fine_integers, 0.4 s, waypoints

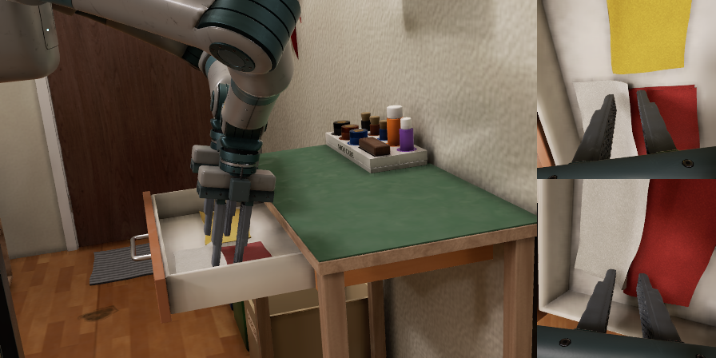R 379 -185 731, -22 0 -98, 98 2 -22, 28. L 385 -15 731, -22 0 -98, 98 1 -22, 28. Base. Camera 269 -1246 1176, 18 95 -27, 97 -21 -9
37934,-18537,73059,-20858,-21218,2361,2844,38513,-1471,73125,-20908,-21189,2347,2840,0,0,0

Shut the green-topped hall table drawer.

37916,-17563,79150,-21459,-21713,1406,2844,38348,-491,79154,-21406,-21700,1404,2840,-7,-9,-1
